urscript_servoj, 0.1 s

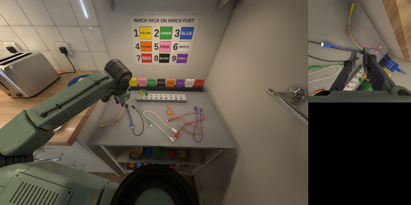R joints -85 97 70 128 -84 -97 6, 640 188 130, 33 25 -91, 66 62 42, 18. Torso joints 596. Base. Head 1 45. Camera 238 1 529, 71 1 -70, 1 -100 0
servoj([-1.4886, 1.6981, 1.2171, 2.2255, -1.4613, -1.6956, 0.1063])
rq_move(217)
set_torso([0.596])
set_base([0.000, 0.000, 0.0000])
set_head([0.0099, 0.7774])

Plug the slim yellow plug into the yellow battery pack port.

servoj([-1.5431, 1.6996, 1.2076, 2.1472, -1.5827, -1.7205, -0.2162])
set_base([0.000, 0.000, -0.0004])
set_head([0.0081, 0.7775])
